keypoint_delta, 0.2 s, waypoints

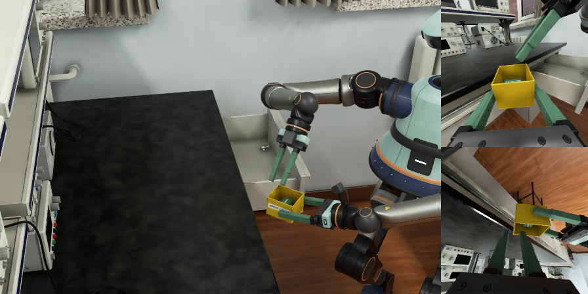R 160 1043 1446, -36 74 -56, 84 0 -54, 24. L 192 1102 1398, -83 21 52, 54 1 84, 70. Camera 1306, 0 54 84, 100 0 0

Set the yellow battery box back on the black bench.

R494515493501501499501501499 L500500500498499496502499504
